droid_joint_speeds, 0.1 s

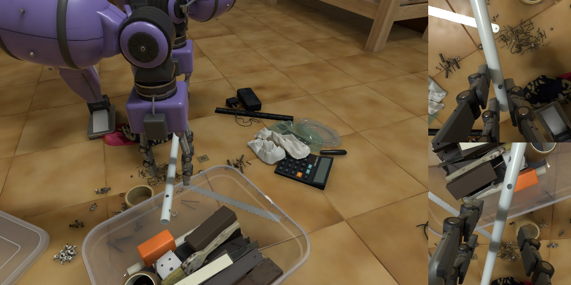R joints 95 29 -71 77 -127 78 -91, 598 76 253, 0 0 -100, -30 -95 0, 56. L joints 36 48 -37 124 24 -86 41, 362 152 238, 0 -1 -100, -30 -95 1, 16. Torso joints 53. Camera 992 39 628, -73 24 -64, 33 94 -2

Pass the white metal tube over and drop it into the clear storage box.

[-0.03, -0.06, -0.03, -0.15, -0.03, -0.10, -0.05, 0.79, 0.00, 0.00, 0.00, 0.00, 0.00, 0.00, 0.00, 1.00, 0.000]
